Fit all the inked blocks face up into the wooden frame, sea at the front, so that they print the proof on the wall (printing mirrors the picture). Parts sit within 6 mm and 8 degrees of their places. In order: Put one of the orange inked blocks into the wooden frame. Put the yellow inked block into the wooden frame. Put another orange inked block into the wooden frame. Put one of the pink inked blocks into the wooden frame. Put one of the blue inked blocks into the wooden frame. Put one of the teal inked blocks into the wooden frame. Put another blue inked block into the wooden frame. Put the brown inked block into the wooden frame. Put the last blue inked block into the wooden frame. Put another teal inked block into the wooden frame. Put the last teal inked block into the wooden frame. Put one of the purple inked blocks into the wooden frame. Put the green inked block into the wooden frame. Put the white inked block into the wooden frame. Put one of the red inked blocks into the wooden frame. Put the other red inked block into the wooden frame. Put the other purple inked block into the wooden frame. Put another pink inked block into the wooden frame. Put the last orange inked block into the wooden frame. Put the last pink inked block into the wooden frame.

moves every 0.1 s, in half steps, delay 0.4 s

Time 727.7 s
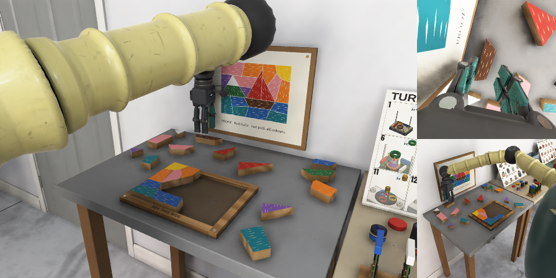C522 R495604517501600502454502411046e514512402

R500514500
R500506500
R500500500500500500478
hold
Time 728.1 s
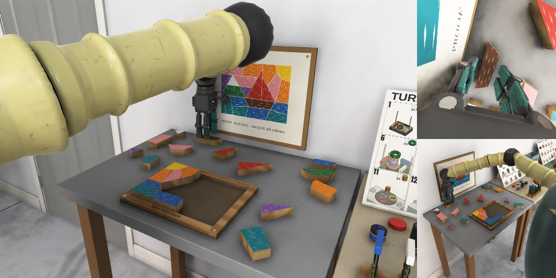C522 R495609517501600502453502412046e514516403

hold
hold
hold
R498500500500500500494
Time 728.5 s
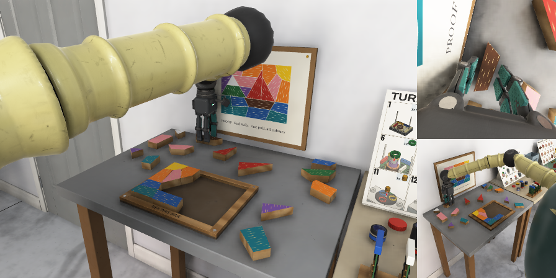C522 R496610517501600502453502412034e514516403

hold
hold
hold
R500488500
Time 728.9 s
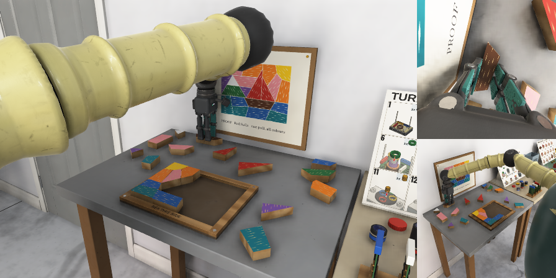C522 R496610517501600502453502412029e514516403

R499474498
R496454484
R491444463e525460467
R483456426e545458441
R477478393498502501500e556460423
R475492378e558466415
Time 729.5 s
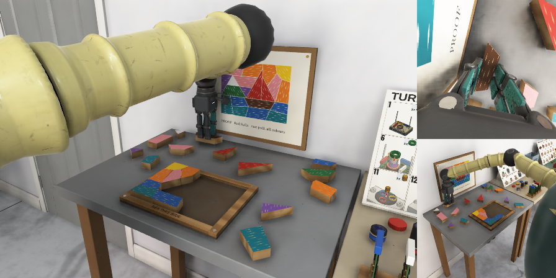C522 R495605516501600502453502412029e515512401

R473498376498502501500e554472416
R471502375e547474419
R473502376496504501500e543478420
R474502374495504503500e538484421
